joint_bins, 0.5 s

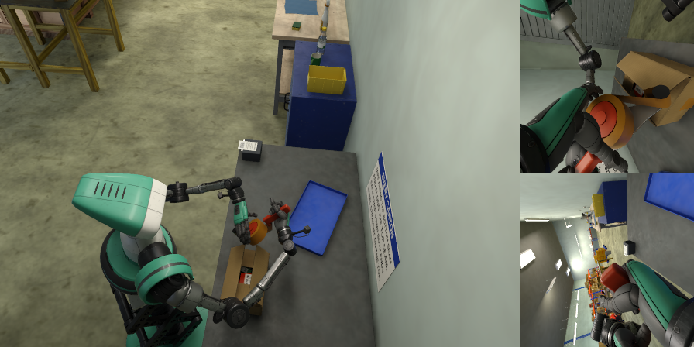R joints 44 33 -28 83 129 -54 66, 566 -71 1190, -18 84 52, 69 48 -54, 0, tips 16 34 125, 20 35 75, 5 33 74, -8 28 72, -23 27 71. L joints 50 14 -38 100 82 -82 -93, 446 -93 1075, 44 -52 -73, 75 66 -2, 96, tips 15 27 114, 21 -121 114, 4 -121 116, -13 -121 112, -28 -118 92. Torso joints 312. Base. Camera 2 -822 2457, 36 54 -76, 86 -52 3

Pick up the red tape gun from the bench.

126 133 131 136 129 129 130 0 128 128 128 128 128 128 128 128 128 128 128 128 128 128 128 132 142 144 159 144 112 154 255 128 128 128 128 128 128 128 128 128 128 128 128 128 128 128 128 128 128 128
